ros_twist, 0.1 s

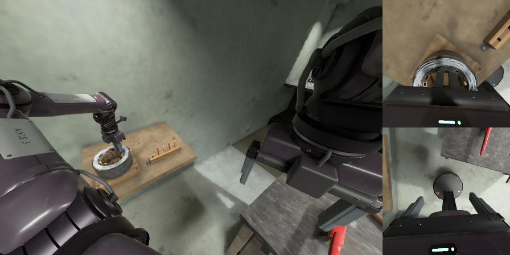R 308 5 377, 0 0 -100, 0 -100 0, 110. L 286 674 107, 0 0 -100, 20 -98 0, 10. Base. Camera 124 59 600, 65 50 -57, 61 -79 0

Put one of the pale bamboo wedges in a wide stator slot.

right_twist: {linear: {x: 0.000, y: 0.000, z: 0.000}, angular: {x: 0.00, y: 0.00, z: 0.00}}
right_gripper: {position: 0.110}
left_twist: {linear: {x: 0.000, y: 0.000, z: 0.000}, angular: {x: 0.00, y: 0.00, z: 0.00}}
left_gripper: {position: 0.025}
cmd_vel: {linear: {x: 0.000, y: 0.000}, angular: {z: 0.00}}
